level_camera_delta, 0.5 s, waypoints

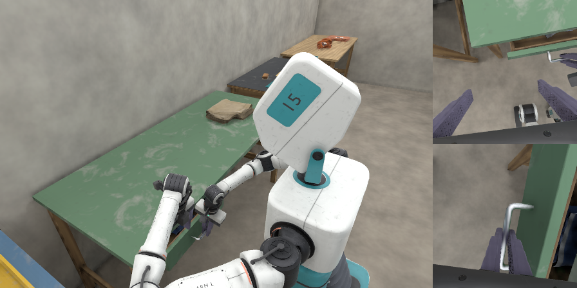R -67 975 820, -16 98 11, -83 -20 52, 12. L -160 740 595, -14 99 9, 56 1 83, 128. Base. Camera 1681, -1 52 85, 100 2 0

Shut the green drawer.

R466500521500501501489 L500500500500500500500
